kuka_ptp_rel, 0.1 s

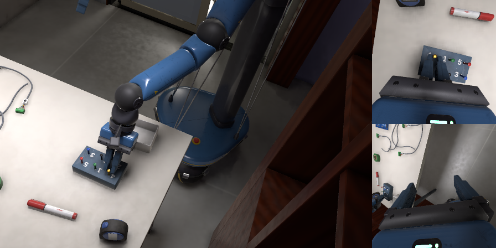R joints -17 20 96 9 -87 -151, 612 -19 202, 41 28 -87, -10 -93 -35, 94. L joints 30 29 56 -12 -61 -150, 596 554 57, 27 36 -89, 83 -56 3, 12. Torso joints 755. Camera 654 1027 884, -30 -55 -78, -95 28 17

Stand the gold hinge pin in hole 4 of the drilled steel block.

L: PTP_REL {A1 -0.04, A2 -1.85, A3 5.54, A4 0.30, A5 -3.62, A6 -0.75}
L: GRIP(40.0)
